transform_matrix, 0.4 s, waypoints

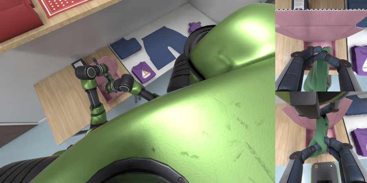R 411 -16 1082, 64 1 -77, 2 -100 0, 0, tips 0 -6 141, 12 10 145, -12 8 145. L 517 -15 1083, 46 1 -89, -6 -100 -4, 0, tips 0 2 140, 12 -6 144, -12 -5 144. Base. Camera 75 -30 1700, 26 -18 -95, -56 -83 0
right matrix: 0.767 0.017 0.642 0.411 0.013 -1.000 0.010 -0.016 0.642 0.001 -0.767 1.082; gripper: 0.000; thumb: 0.000 -0.006 0.141; index: 0.012 0.010 0.145; middle: -0.012 0.008 0.145
left matrix: 0.888 -0.061 0.455 0.517 -0.072 -0.997 0.006 -0.015 0.454 -0.038 -0.890 1.083; gripper: 0.000; thumb: 0.000 0.002 0.140; index: 0.012 -0.006 0.144; middle: -0.012 -0.005 0.144
base: 0.000 0.000 0.000

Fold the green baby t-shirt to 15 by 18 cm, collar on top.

right matrix: 0.766 0.017 0.642 0.411 0.013 -1.000 0.010 -0.015 0.642 0.001 -0.767 1.090; thumb: 0.000 0.009 0.133; index: 0.012 -0.006 0.137; middle: -0.012 -0.006 0.138
left matrix: 0.888 -0.061 0.455 0.517 -0.072 -0.997 0.006 -0.015 0.454 -0.038 -0.890 1.091; thumb: 0.000 -0.010 0.133; index: 0.012 0.006 0.138; middle: -0.012 0.006 0.138
